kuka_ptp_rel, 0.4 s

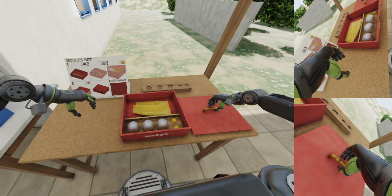R joints 66 92 -85 98 89 -34 -1, 428 -504 55, 0 0 -100, 99 11 0, 30, tips 15 25 125, 21 70 125, 4 69 125, -13 70 122, -28 72 109. L joints 95 73 -90 118 99 -57 -9, 424 228 184, 1 0 -100, -60 80 0, 51, tips 15 -14 125, 21 -80 126, 4 -80 126, -12 -81 122, -27 -82 110. Torso joints 391. Base. Head -9 46. Camera 101 -14 560, 68 -11 -72, -16 -99 0

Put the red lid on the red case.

R: PTP_REL {A1 -2.67, A2 -1.98, A3 -1.99, A4 -2.14, A5 -0.58, A6 4.60, A7 0.00}
L: PTP_REL {A1 0.00, A2 -0.08, A3 -0.01, A4 -0.07, A5 -0.01, A6 -0.01, A7 0.02}
L: GRIP(51.1)
